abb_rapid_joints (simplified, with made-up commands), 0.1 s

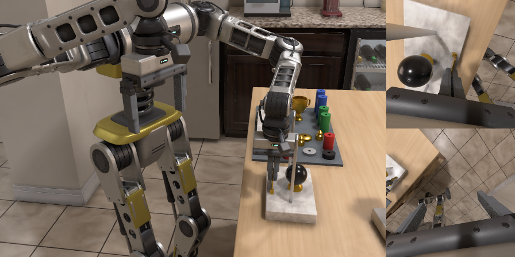R joints 115 66 -90 104 -74 109 -138, 393 -320 366, 0 0 -100, 0 -100 0, 110. L joints 72 18 -92 86 -107 82 9, 443 41 69, -1 1 -100, -86 -51 0, 2. Torso joints 464. Camera 886 -790 668, -59 68 -44, 76 65 -3
T_ROB_R: MoveAbsJ [114.6,65.7,-90.0,104.4,-73.9,109.0,-138.5], v10, fine, tool0;
T_ROB_R: g_MoveTo 110.0;
T_ROB_L: MoveAbsJ [71.9,18.3,-91.8,85.5,-106.5,82.1,9.4], v10, fine, tool0;
T_ROB_L: g_MoveTo 1.6;
Set_torso [463.7];

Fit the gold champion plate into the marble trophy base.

T_ROB_L: MoveAbsJ [71.6,19.1,-91.9,86.5,-107.2,81.0,8.9], v40, fine, tool0;
T_ROB_L: g_MoveTo 0.0;
